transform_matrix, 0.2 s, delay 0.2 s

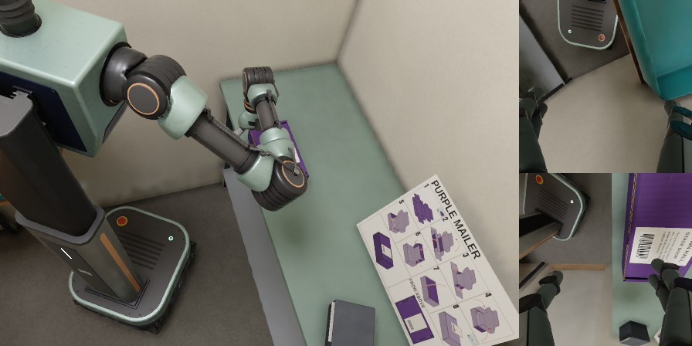R 269 -397 144, -25 -9 -96, 58 -81 -8, 118, tips 0 -67 146, 12 68 147, -12 67 147. L 257 224 78, 8 -7 -99, -13 99 -8, 126, tips 0 87 139, 12 -85 139, -12 -85 140. Base. Camera -380 -536 1136, 50 8 -86, 31 -95 10
right matrix: 0.774 0.580 -0.254 0.269 0.579 -0.811 -0.087 -0.397 -0.257 -0.080 -0.963 0.144; gripper: 0.118; thumb: 0.000 -0.067 0.146; index: 0.012 0.068 0.147; middle: -0.012 0.067 0.147
left matrix: -0.989 -0.126 0.076 0.257 -0.131 0.989 -0.075 0.224 -0.066 -0.084 -0.994 0.078; gripper: 0.126; thumb: 0.000 0.087 0.139; index: 0.012 -0.085 0.139; middle: -0.012 -0.085 0.140
base: 0.000 0.000 0.000

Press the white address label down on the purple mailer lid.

right matrix: 0.774 0.578 -0.259 0.255 0.579 -0.811 -0.083 -0.376 -0.258 -0.086 -0.962 0.195; gripper: 0.119; thumb: 0.000 -0.068 0.146; index: 0.012 0.068 0.146; middle: -0.012 0.068 0.147
left matrix: -0.989 -0.126 0.076 0.257 -0.132 0.988 -0.076 0.224 -0.066 -0.085 -0.994 0.078; index: 0.012 -0.086 0.139
base: 0.000 0.000 -0.001
